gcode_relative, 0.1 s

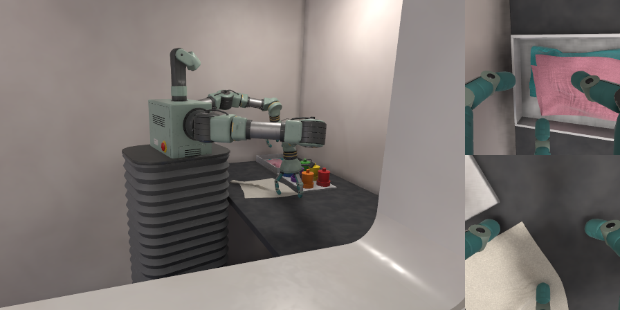R 442 -249 903, 8 -7 -99, -93 -36 -5, 99, tips 0 -58 146, 50 29 146, -49 29 146. L 719 211 1005, 27 16 -95, 29 -95 -7, 67, tips 0 42 147, 35 -20 147, -35 -20 147. Base. Camera -479 -1257 1396, 50 83 -24, 86 -52 1

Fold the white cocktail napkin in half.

T1 G91 G1 X-0.1 Y0.0 Z2.0 A0.0 B0.0 C0.0 S99.6
T2 G91 G1 X-6.1 Y-5.8 Z2.6 A0.0 B0.2 C0.7 S100.2
